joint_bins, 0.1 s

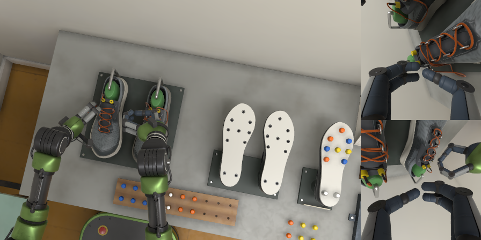R joints -15 9 99 -6 -63 -84, 645 -3 194, 46 70 -55, -57 70 42, 3, tips 0 -10 130, 12 10 130, -12 9 131. L joints -4 7 96 1 -84 -30, 645 127 131, 75 -40 -53, -38 40 -83, 3, tips 0 11 129, 12 -10 131, -12 -9 130. Torso joints 674. Base. Camera 489 -206 1452, 13 4 -99, 19 -98 -1

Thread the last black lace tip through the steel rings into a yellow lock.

128 128 128 128 128 128 6 128 128 128 128 128 128 128 128 128 127 128 128 118 138 102 7 128 128 128 128 128 128 128 128 128 128 128 128 128
